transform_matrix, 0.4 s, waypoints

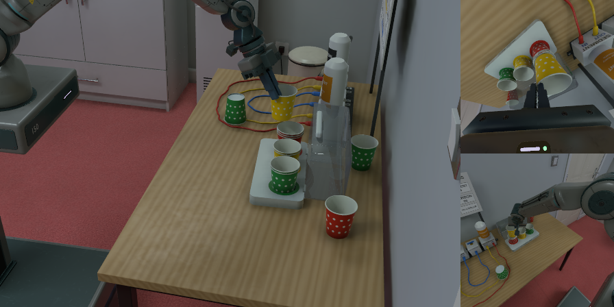R 759 122 211, 49 -12 -87, 49 86 15, 3. Base. Camera 857 -1207 856, -13 84 -53, 99 17 2
matrix: -0.726 0.487 0.485 0.759 0.497 0.860 -0.119 0.122 -0.475 0.155 -0.866 0.211; gripper: 0.003
base: 0.000 0.000 0.000

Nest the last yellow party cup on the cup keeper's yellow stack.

matrix: -0.579 0.678 0.453 0.779 0.650 0.719 -0.246 0.036 -0.493 0.152 -0.857 0.190; gripper: 0.000
